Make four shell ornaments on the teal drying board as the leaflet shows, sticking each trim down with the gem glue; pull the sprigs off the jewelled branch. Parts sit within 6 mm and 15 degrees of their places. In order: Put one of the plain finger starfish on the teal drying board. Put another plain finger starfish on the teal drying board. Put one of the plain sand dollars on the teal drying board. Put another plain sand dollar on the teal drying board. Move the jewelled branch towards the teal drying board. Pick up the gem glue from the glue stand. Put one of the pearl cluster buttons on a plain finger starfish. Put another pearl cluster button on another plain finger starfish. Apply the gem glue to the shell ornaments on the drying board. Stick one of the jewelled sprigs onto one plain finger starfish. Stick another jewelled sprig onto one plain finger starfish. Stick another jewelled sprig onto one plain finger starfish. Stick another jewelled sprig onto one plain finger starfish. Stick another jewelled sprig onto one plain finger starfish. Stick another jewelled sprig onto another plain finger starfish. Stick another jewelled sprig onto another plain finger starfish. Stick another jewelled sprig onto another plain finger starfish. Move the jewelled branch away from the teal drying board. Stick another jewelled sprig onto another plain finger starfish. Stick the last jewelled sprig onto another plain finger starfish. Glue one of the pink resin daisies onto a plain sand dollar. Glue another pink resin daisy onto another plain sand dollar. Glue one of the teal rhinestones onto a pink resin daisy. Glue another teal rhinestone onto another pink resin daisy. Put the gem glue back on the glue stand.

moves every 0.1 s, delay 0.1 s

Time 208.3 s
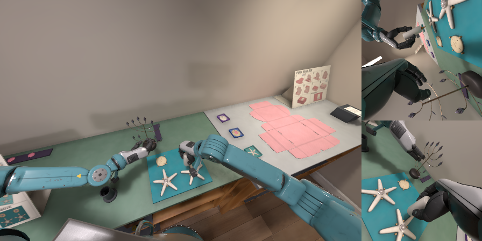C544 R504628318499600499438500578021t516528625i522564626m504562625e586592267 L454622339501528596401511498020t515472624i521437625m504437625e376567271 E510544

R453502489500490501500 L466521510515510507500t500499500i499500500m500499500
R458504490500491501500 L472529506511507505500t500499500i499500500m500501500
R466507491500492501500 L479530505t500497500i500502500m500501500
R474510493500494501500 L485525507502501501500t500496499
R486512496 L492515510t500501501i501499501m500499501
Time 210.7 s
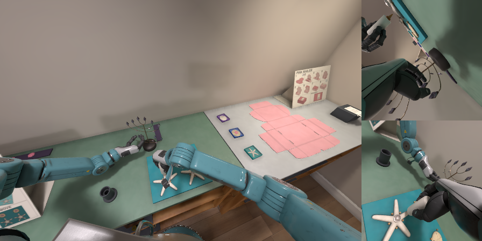C544 R479635312498600498425500566021t516528625i522564626m504562625e566594271 L439639358513509599401501513018t515469625i521437625m504436626e385575278 E510544

L500500500
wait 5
Lt500494500i500505500m500506500
hold
Lt500494500i500506500m500506500
Lt500494500i500501500m500499500
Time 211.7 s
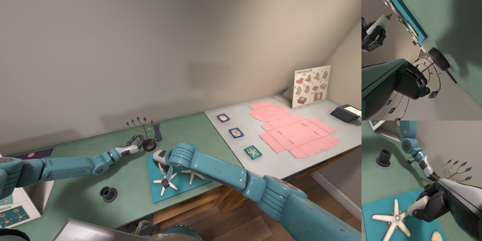C544 R479635312498600498425500566021t516528625i522564626m504562625e566594271 L439639358513509599401501513011t515466625i521440626m504440626e385575278 E510544

Rt500508498i499493498 Lt500495500i500499500
Lt500494500
Lt500499499i500503499m500503499
Lt500500499
L500498500t500498500i500505500m500506500
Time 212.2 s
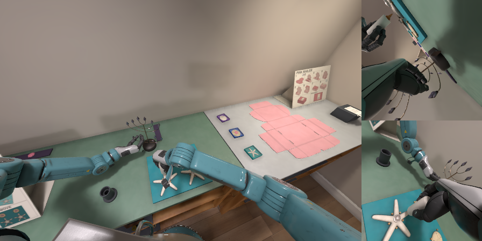C544 R479635312498600498425500566021t515527625i522564626m504562625e566594271 L439639358513509599401501513002t515459624i521442625m504441625e385575278 E510544

L500495500i500504500m500505500
L500494500i500504500m500505500
Li500501500m500501500
Lt500498499i500501500m500500499
hold
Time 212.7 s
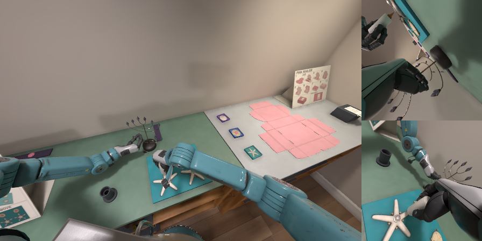C544 R479635312498600498425500566021t515527625i522564626m504562625e566594271 L439637358513509599401501513000t515458625i521446626m504447625e384574278 E510544

Li500502499
R501499498500498500500 L500499496
R504498495500494500500 L499498488m500501501
R506496492500490500500 L505494480i500501500
R508495490500486500500 L516486476501500500500
R509495489500484500500 L529477477503500500500t500499500m500499500
